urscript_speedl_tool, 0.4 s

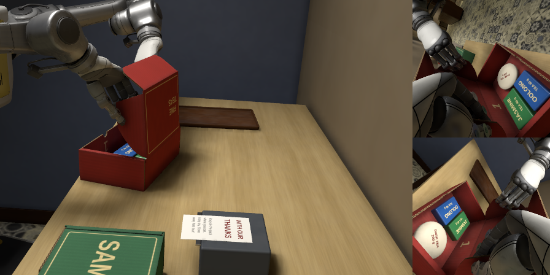R -164 311 927, 46 88 -13, 25 0 97, 0, tips 18 47 132, 23 60 134, 7 59 134, -11 59 131. L -105 311 1145, 46 88 -11, 26 -1 97, 0, tips 18 -46 132, 23 -59 134, 7 -59 134, -11 -59 131. Base. Camera 473, 2 35 94, 100 -6 0

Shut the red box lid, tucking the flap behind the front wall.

speedl(in_tool([0.025, 0.021, 0.016, 0.13, -0.34, 0.37]), a=5) # right
rq_move(255) # right
set_thumb([0.000, 0.000, 0.003]) # right
set_index([0.000, 0.000, 0.000]) # right
set_middle([0.000, 0.000, 0.000]) # right
set_ring([0.000, 0.000, 0.000]) # right
speedl(in_tool([0.025, -0.020, 0.019, -0.14, -0.34, -0.38]), a=5) # left
rq_move(255) # left
set_thumb([0.000, 0.000, 0.000]) # left
set_index([0.000, 0.000, 0.000]) # left
set_middle([0.000, 0.000, 0.000]) # left
set_ring([0.000, 0.000, 0.000]) # left
set_base([0.000, 0.000, 0.000])
